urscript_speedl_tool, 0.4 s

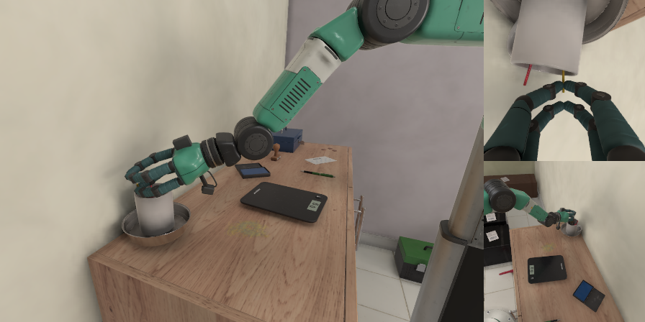R -212 191 443, -93 35 -8, 15 17 -97, 0, tips 18 -8 147, 18 6 148, -18 5 147, -18 -7 146. Camera 337, 0 31 95, 100 -1 0

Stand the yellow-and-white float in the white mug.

speedl(in_tool([0.001, 0.000, 0.001, 0.00, 0.00, 0.00]), a=5)
rq_move(255)
set_thumb([0.000, -0.003, 0.001])
set_index([0.000, 0.005, 0.003])
set_middle([0.000, 0.005, 0.002])
set_ring([0.000, -0.004, 0.002])
